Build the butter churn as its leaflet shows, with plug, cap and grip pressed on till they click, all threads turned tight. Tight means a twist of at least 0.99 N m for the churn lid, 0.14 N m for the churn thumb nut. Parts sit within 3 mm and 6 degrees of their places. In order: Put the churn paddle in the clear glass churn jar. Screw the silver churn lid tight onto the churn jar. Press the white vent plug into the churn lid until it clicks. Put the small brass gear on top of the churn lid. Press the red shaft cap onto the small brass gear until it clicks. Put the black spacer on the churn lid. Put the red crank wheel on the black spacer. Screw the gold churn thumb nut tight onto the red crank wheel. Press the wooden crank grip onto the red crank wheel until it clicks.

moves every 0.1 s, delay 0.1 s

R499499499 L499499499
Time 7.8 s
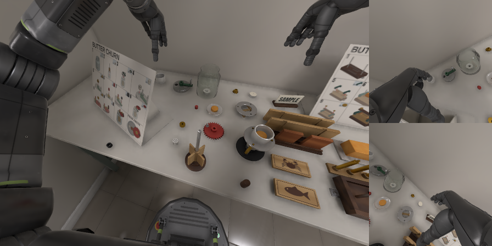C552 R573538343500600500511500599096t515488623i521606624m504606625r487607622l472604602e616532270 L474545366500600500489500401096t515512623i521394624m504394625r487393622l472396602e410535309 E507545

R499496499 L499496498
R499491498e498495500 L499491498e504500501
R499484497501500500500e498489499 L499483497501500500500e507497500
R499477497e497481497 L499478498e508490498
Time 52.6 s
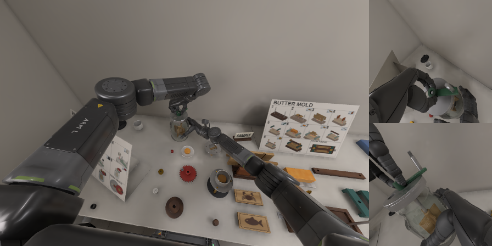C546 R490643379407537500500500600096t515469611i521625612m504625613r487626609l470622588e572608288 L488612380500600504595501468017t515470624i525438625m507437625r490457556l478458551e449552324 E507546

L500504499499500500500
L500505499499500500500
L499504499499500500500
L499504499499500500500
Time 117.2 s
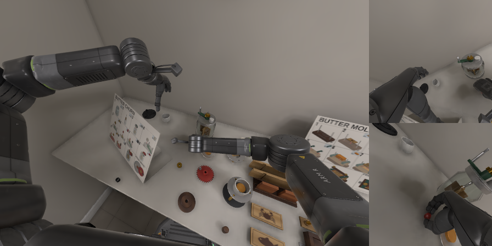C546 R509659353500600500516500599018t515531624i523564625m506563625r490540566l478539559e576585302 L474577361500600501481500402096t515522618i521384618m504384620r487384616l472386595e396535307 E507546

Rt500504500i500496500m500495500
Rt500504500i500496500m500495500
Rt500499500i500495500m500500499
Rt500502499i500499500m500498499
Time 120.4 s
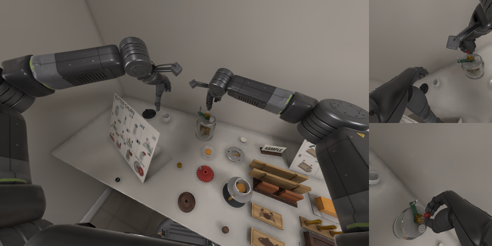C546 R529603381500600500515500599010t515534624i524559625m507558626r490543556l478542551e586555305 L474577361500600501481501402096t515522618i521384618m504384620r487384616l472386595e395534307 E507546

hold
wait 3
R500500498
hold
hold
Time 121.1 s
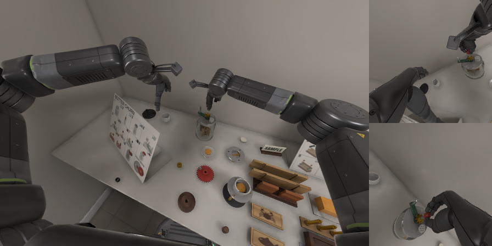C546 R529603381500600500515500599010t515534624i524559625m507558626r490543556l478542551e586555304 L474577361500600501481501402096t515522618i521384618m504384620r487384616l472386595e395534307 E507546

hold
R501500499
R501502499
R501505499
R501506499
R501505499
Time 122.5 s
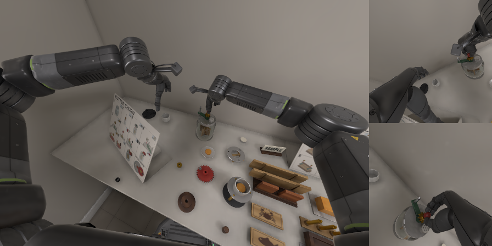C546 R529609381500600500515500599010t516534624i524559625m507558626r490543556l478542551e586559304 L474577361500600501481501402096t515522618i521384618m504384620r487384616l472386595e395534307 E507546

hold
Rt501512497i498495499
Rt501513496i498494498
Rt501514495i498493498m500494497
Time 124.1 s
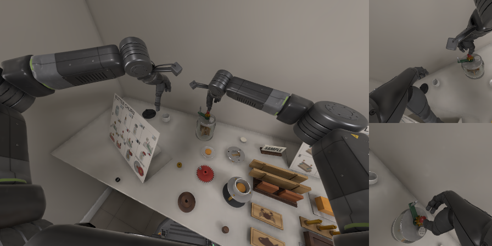C546 R529605384500600500515500599022t515528624i524565625m506565625r490542560l478540555e584557306 L474577361500600501481501402096t515522618i521384618m504384620r487384616l472386595e395534307 E507546

Rr500498503l500500503
Rr500500502
Rr500500502l501499502
hold
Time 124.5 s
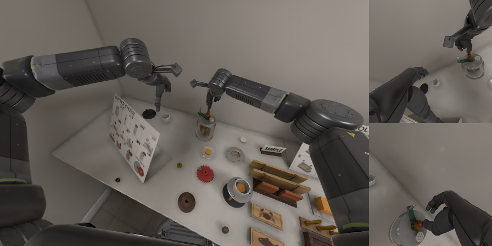C546 R530605386500600500515500599022t515528624i524565625m506566625r490540565l478539558e583556306 L474578361500600500481500402096t515522618i521384618m504384620r487384616l472386595e395535306 E507546

hold
R500502498
R500505498
R500507498
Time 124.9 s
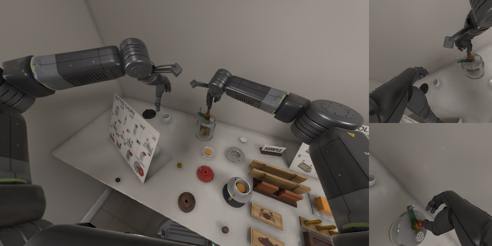C546 R530606386500600500515500599022t515528624i524565625m506566625r490540566l479539559e583557306 L474578361500600501481501402096t515522618i521384618m504384620r487384616l472386595e395535307 E507546

R501506498
R501509498
R501512498
R502514498
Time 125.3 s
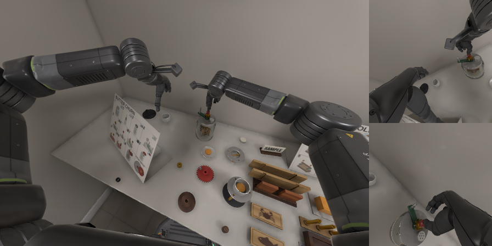C546 R529607387500600500515500599021t515530624i524565625m506566625r490540566l479539559e583558306 L474577361500600501481501402096t515522618i521384618m504384620r487384616l472386595e396535307 E507546

R502516498
R502519498t500497501
R502521498
R502522499t500496502
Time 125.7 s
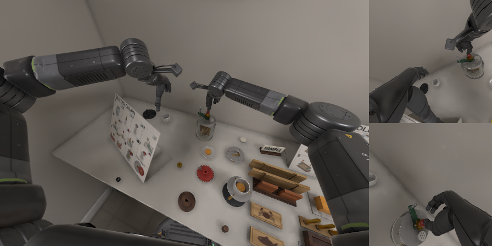C546 R529607387499600501515499599020t515531623i524565625m506566625r490540566l479539559e583558307 L474577362500600501481501402096t515522618i521384618m504384620r487384616l472386595e396535308 E507546

R502523499t500495502
R502524499
Rt501494503
R503525500t502493503
Rt503492503
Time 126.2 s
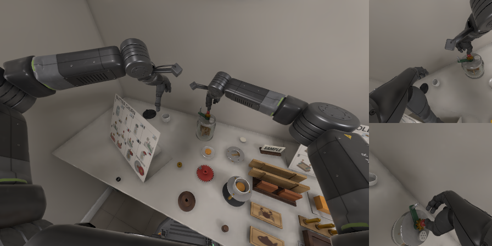C546 R529607387499600501514500599019t513532623i524565625m506566625r490540566l479539559e583559308 L474577362500600501481501402096t515522618i521384618m504384620r487384616l472386595e396535309 E507546

Rt504491503
hold
Rt505491503
R501503502500500500500
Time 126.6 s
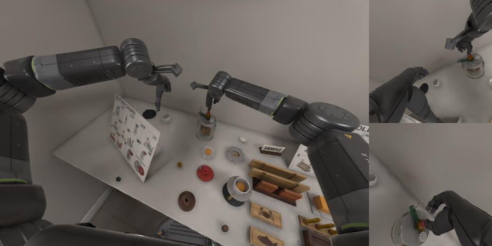C546 R529607387499600500514500599020t512530624i524565625m506566625r490540566l479539559e583558308 L474577362500600501481501402096t515522618i521384618m504384620r487384616l472386595e396535309 E507546

R501510500t506491502
R500513499501500499500t506490502
R500505495t505495501
R500496495t505497501
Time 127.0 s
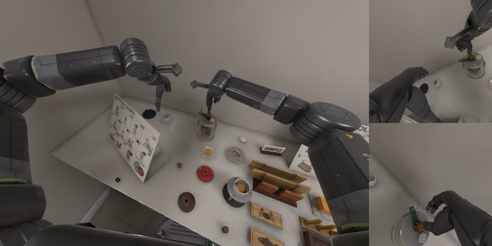C546 R530607387499600500514500599025t514525625i524565625m506566625r490540566l479539559e583558306 L474578361500600500481500402096t515522618i521384618m504384620r487384616l472386595e396535307 E507546

R499491497t505496501
R500487499t499503499
R500491498t497505498
Rt496505498
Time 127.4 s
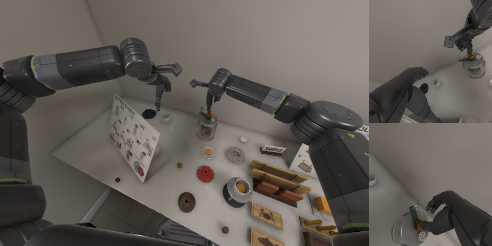C546 R529604385500600500514500599028t519523626i524565625m506566625r490540566l479539559e584557305 L474578361500600500481500402096t515522618i521384618m504384620r487384616l472386595e396535306 E507546

Rt498503499
hold
hold
Li500500501
Lt500497502i501503503m500502501r500510503l500502501
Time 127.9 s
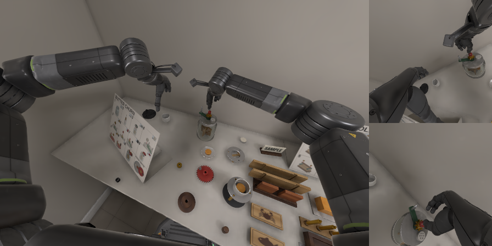C546 R529604385500600500514500599022t515528624i524565625m506566625r490540566l479539559e584557306 L474577361500600501481501402096t515522618i521384618m504384620r487384616l472386595e395535307 E507546

Lt500494504i502507505m501505503r500540501l502525511
Lt500491505i502509505m502508505r501568477l505559503
Lm502508504r503562453l507569474
Lt501495502i501504502r499534453l505546454
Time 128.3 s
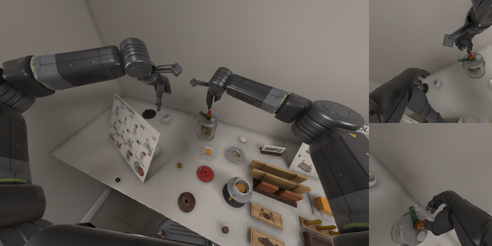C546 R529604385500600500514500599022t515528624i524565625m506566625r490540566l479539559e584557306 L474578361500600501481501402096t515515622i523392624m506391624r489452595l477446598e395535307 E507546

Lr501508473l502515464
Lr501502493l501501484
Lt500499500i500503501m500502500r501500496l501500496
R505498492 L494496493t500494501i500509501m500507500l500500497
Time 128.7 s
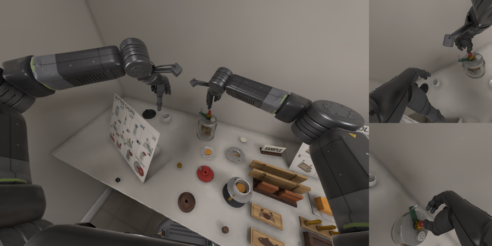C546 R529604385500600500514500599022t515528624i524565625m506566625r490540566l479539559e584557306 L474578361500600501481500402096t515513623i524395624m507394625r490461568l479461561e395535307 E507546

R510496482500498500500 L484492484500501500500t500488501i500514501m500512500r500499498
R518494470500497500500e530495486 L471487473500502500500t500485501i500512500m500513500l500500499
R523493460500496500500 L462484465500503500500i500511500m500513501
R526499455500496500500 L457484461500503500500i500512500m500513501
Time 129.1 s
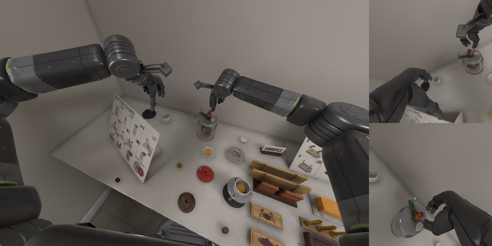C546 R535602376500600500511500599022t515528624i524565625m506566625r490540566l479539559e595555300 L464574352500600501479501402074t515498626i524410625m506408625r490460566l478461559e385535298 E507546

R527509454500495500500 L455487459500503500500i500512500m500512500
R525519457499496500500 L454492459499503500500t500499498i500511500m500512500
R523524462499496500500 L454496460499503500500t500493500i500505500m500505500
R518522470499497500500 L455502461499503501500t500488500i500505500m500505500
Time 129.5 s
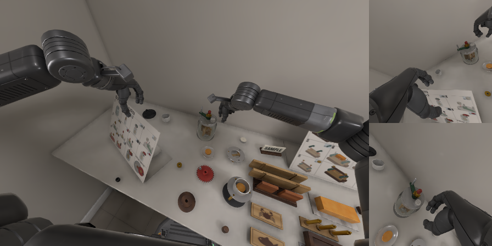C546 R545608359500600501506499600022t515528624i524565625m506566625r490540566l479539559e610559289 L446570337501600501475501403055t515494624i524424626m506423626r490460566l479461559e370541279 E507546

R513516479499497500500 L456511461499503501500t500488500m500504500
R507508487e509501490 L460524464500504501500t500499500i500501500m500501500
R503503494e505498495 L466537470500504500500t500487498i499508499m500509498r500500499l500500499
L474547477499504500500t500498500i500501500m500501500r501500500l501500500
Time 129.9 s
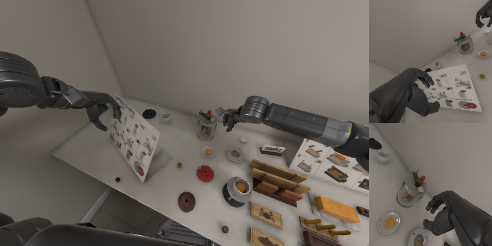C546 R549613354500600500503500600022t515528624i524565625m506566625r490540566l479539559e614561285 L430579323500600501470501405042t515484624i523428625m506427625r490460566l478461559e361552255 E507546

L481554483499503500500t500496500i500499500r500500501e497521451
L486556487500503500500r500500501l500500501e501515460
L488557488500503500500e502511464
L487557487500503500500e503505467
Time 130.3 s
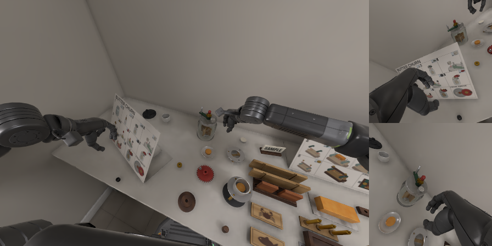C546 R549613354500600500503500600022t515528624i524565625m506566625r490540566l479539559e614561285 L423601317500600500466500406038t515480624i523427625m506427625r490460567l479461560e361559237 E507546

L486556487500503500500e504502474
L486557487500503501500e503500481
L486557488500503501500e502499489
L486557488500503500500e501498494
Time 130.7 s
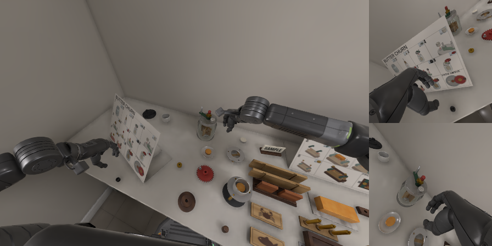C546 R549613354500600500503500600022t515528624i524565625m506566625r490540566l479539559e614561285 L418625312500600500462500408038t515480624i523427625m506427625r490460567l478461560e362559229 E507546

L487555488500502500500e499495503
L489546490500502500500e498493510
L492534492500502500500e498493513
L496517496e499496509
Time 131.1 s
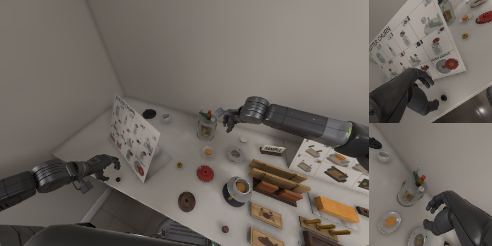C546 R549613354500600500503500600022t515528624i524565625m506566625r490540566l479539559e614561285 L413643308500600500459500409038t515480624i523427625m506427625r490460567l478461560e362557231 E507546

L499507498e499497505
hold
hold
hold
